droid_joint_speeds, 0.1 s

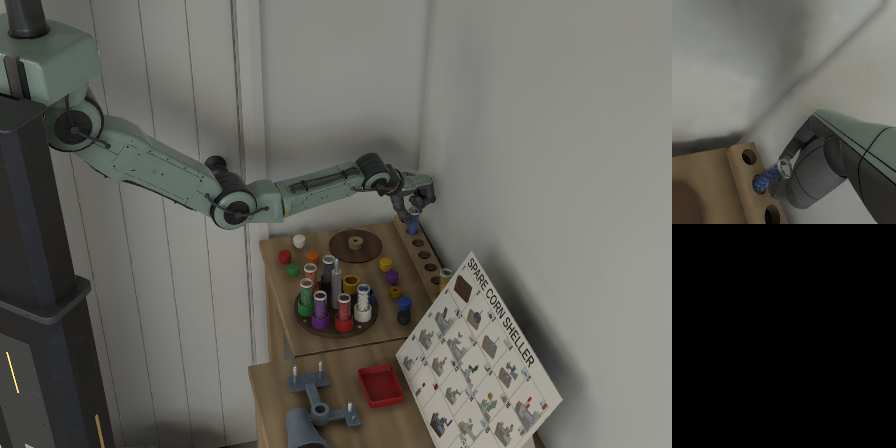R joints 38 41 52 18 -46 -34, 745 -443 84, 17 -18 -97, 95 -21 21, 13, tips 20 32 149, 21 76 150, 8 53 89, -13 48 79. Torso joints 667. Base. Camera -1024 -1097 1415, 72 36 -59, 45 -89 1

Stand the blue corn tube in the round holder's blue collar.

[0.01, -0.04, 0.30, -0.07, -0.24, 0.10, 1.00, 0.004, 0.040, -0.017, 0.006, -0.036, -0.014, 0.000, -0.005, -0.010, 0.000, 0.000, -0.010, 0.001, 0.000, 0.000, 0.00]
